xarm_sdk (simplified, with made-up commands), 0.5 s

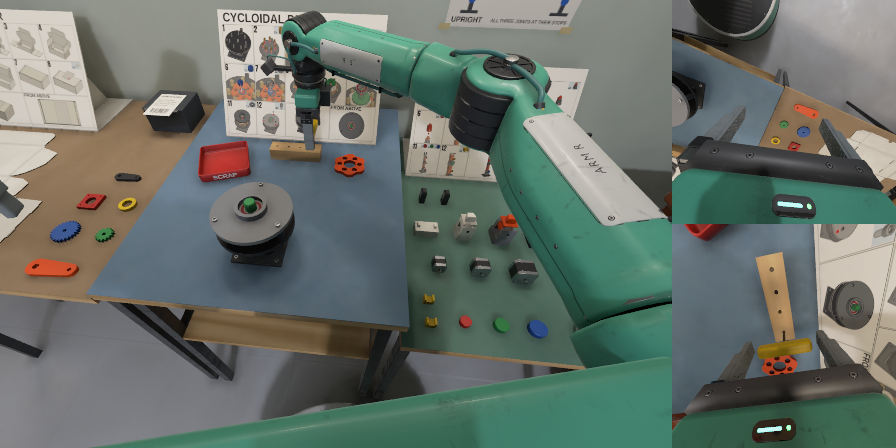R 768 -39 78, 2 -1 -100, 97 -23 2, 92. L 421 401 236, 0 0 -100, 0 100 0, 110. Base. Camera 131 -8 491, 63 -9 -77, -14 -99 0
right.set_servo_cartesian([767.8, -39.5, 77.7, 179.0, 0.1, 76.5])
right.set_gripper_position(711)
left.set_servo_cartesian([420.7, 400.7, 236.0, -180.0, 0.1, -180.0])
left.set_gripper_position(850)
base.move(0.0, 0.0, 0.0)

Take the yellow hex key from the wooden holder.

right.set_servo_cartesian([768.3, -39.1, 77.5, 179.1, 0.3, 76.5])
right.set_gripper_position(472)
left.set_servo_cartesian([420.8, 400.7, 235.9, -180.0, 0.1, -180.0])
